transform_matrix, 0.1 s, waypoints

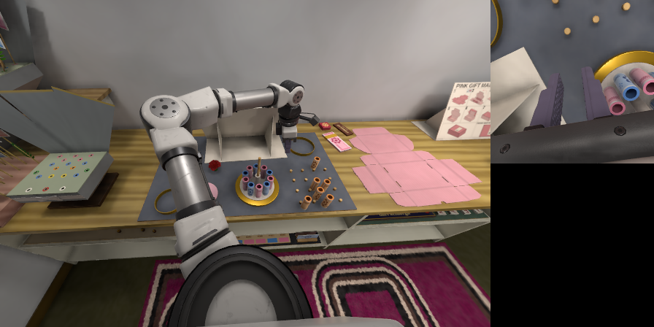R 732 -201 165, -2 -15 -99, -99 15 0, 22. Base. Head -3 48. Camera 249 -4 615, 67 -4 -74, -5 -100 0
matrix: -0.143 -0.989 -0.023 0.732 -0.978 0.145 -0.147 -0.201 0.149 0.002 -0.989 0.165; gripper: 0.022
base: 0.000 0.000 0.000
head: -0.052 0.838

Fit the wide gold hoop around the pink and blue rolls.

matrix: -0.110 -0.994 -0.006 0.771 -0.991 0.111 -0.076 -0.268 0.077 -0.003 -0.997 0.144
head: -0.063 0.841
